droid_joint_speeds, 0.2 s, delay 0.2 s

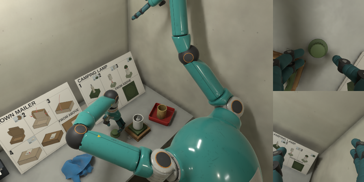R joints 158 16 43 37 -32 -106 55, 635 -134 1421, 79 15 -60, 41 -85 33, 126, tips 0 -75 146, 12 74 147, -12 74 147. L joints 129 70 -97 111 -75 76 86, 486 174 871, 0 0 -100, 93 38 0, 56, tips 0 37 145, 12 -36 147, -12 -36 147. Torso joints 367. Camera -176 568 1864, 56 -47 -69, -64 -77 0

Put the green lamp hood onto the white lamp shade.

[0.00, 0.00, 0.00, 0.00, 0.00, 0.00, 0.00, 0.00, 0.000, 0.000, 0.000, 0.000, 0.000, 0.000, 0.000, 0.000, 0.000, -0.12, -0.04, -0.04, 0.02, -0.12, -0.12, 0.04, 0.55, 0.000, 0.000, 0.000, 0.000, 0.000, 0.000, 0.000, 0.000, 0.000, 0.000]
